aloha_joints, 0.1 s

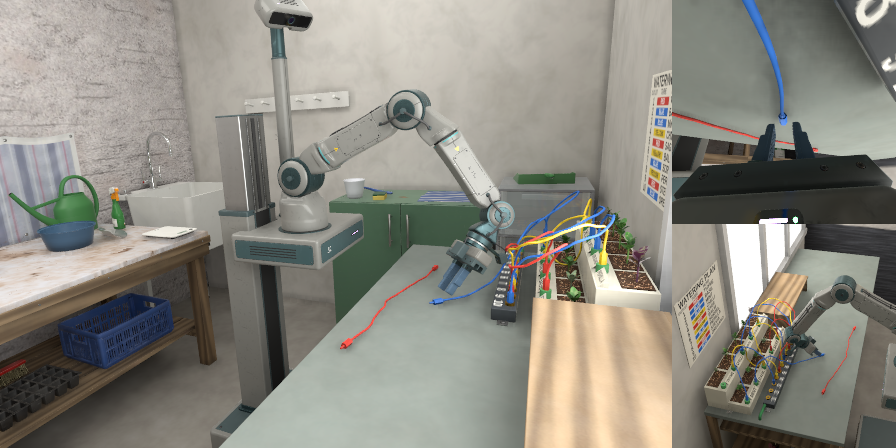R joints 2 57 4 90 -32 68 -21, 515 -93 40, -47 -44 -76, 69 -72 0, 24. Torso joints 521. Base. Camera 718 -1151 472, -42 88 -23, 91 42 -6
[0.042, 0.998, 0.074, 1.579, -0.557, 1.195, -0.371, 0.22, 0.521, 0.000, 0.000, 0.000]

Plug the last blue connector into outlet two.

[0.055, 1.002, 0.063, 1.619, -0.567, 1.149, -0.359, 0.22, 0.521, 0.000, 0.000, 0.000]
